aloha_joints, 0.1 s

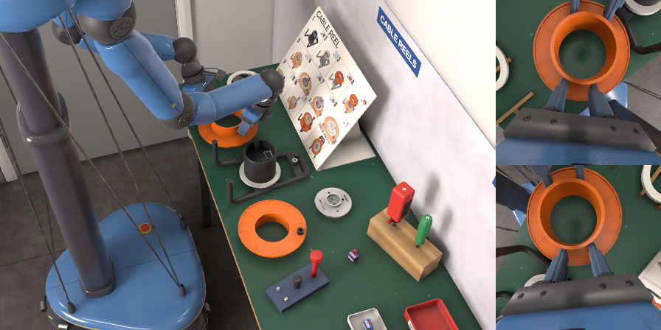R joints -21 14 66 18 -88 66, 434 -5 66, -23 25 -94, 73 68 0, 40. L joints -18 -19 101 11 -65 148, 345 89 63, 23 -26 -94, -73 -68 0, 41. Torso joints 845. Base. Camera 20 -1293 1496, 20 61 -77, 95 -31 0
[-0.319, -0.337, 1.766, 0.189, -1.128, 2.581, 0.43, -0.365, 0.250, 1.151, 0.321, -1.531, 1.154, 0.43, 0.845, 0.000, 0.000, 0.000]

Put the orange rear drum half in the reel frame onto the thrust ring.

[-0.308, -0.301, 1.841, 0.235, -1.252, 2.448, 0.43, -0.315, 0.168, 1.356, 0.350, -1.629, 1.277, 0.42, 0.845, 0.000, 0.000, 0.000]
